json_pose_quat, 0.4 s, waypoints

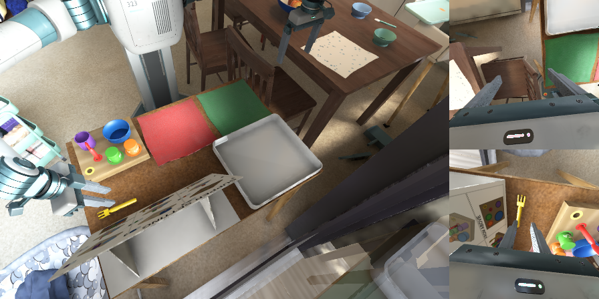R 656 -390 70, 1 37 -93, -100 2 0, 36. L 512 417 209, 0 0 -100, 0 -100 0, 128. Base. Camera 1026 -227 750, -43 30 -85, 51 86 5
{"right": {"position": [0.656, -0.390, 0.070], "rotation": [0.136, -0.688, 0.701, 0.132], "gripper": 0.036}, "left": {"position": [0.512, 0.417, 0.209], "rotation": [0.000, 1.000, 0.000, -0.001], "gripper": 0.128}, "base": [0.000, 0.000, 0.000]}

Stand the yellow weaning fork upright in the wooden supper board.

{"right": {"position": [0.673, -0.402, 0.051], "rotation": [0.229, -0.654, 0.686, 0.220]}}
